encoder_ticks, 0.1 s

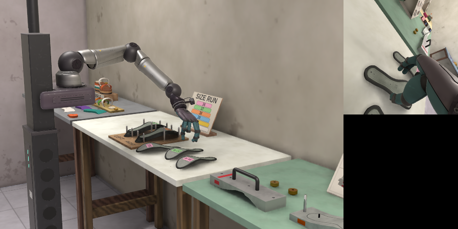R joints -11 85 -62 91 58 22 19, 472 -370 69, -17 -13 -98, 20 -98 9, 59, tips 15 10 125, 24 84 126, 6 84 126, -10 40 66, -21 39 59. Torso joints 781. Base. Camera -618 -2057 601, 50 84 -21, 86 -51 0
1924,3012,1342,3086,2710,2293,2261,59,15,10,125,24,84,126,6,84,126,-10,40,66,-21,39,59,781,0,0,2048

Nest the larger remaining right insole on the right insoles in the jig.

1947,3056,1333,3032,2692,2334,2286,59,15,9,125,24,84,126,6,84,126,-10,40,66,-21,39,58,781,0,0,2048
